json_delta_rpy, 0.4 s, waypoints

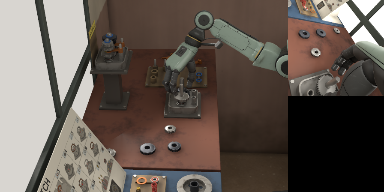R 515 138 105, 0 0 -100, 49 87 0, 55, tips 19 19 149, 31 93 150, 8 92 150, -13 51 73. Base. Camera -75 1550 1079, 39 -74 -55, -90 -44 -5

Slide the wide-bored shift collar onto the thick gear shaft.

{"arm": {"position": {"x": 0.6, "y": -0.2, "z": 26.3}, "rotation": {"roll": 0.0, "pitch": 0.2, "yaw": 0.0}, "thumb": {"thumb_x": -0.1, "thumb_y": 0.6, "thumb_z": 0.0}, "index": {"index_x": -0.1, "index_y": -0.5, "index_z": 0.0}, "middle": {"middle_x": 0.0, "middle_y": 0.1, "middle_z": 0.0}, "ring": {"ring_x": 0.0, "ring_y": -1.6, "ring_z": 5.7}}, "base": {"forward": 0.2, "left": 0.0, "turn_left": 0.0}}
